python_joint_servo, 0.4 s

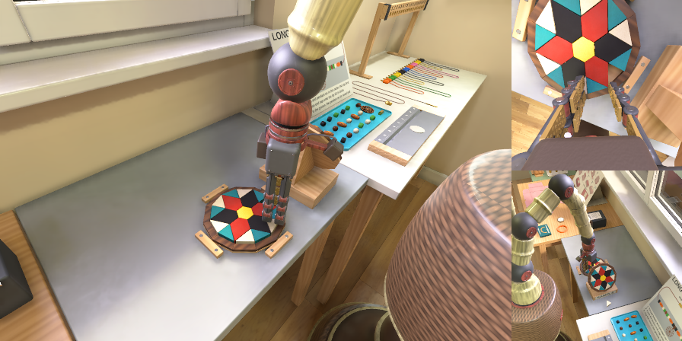R joints -48 18 36 110 0 16 -5, 321 324 800, 0 0 -100, 80 -60 0, 40. Torso joints 223. Camera 7 527 1202, 69 -33 -64, -39 -92 5
arm.servo_j([-0.840, 0.315, 0.626, 1.920, -0.007, 0.273, -0.084])
arm.gripper.move(0.040)
torso.move(0.223)

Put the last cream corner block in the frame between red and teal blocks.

arm.servo_j([-0.825, 0.257, 0.626, 1.972, 0.008, 0.274, -0.058])
arm.gripper.move(0.048)
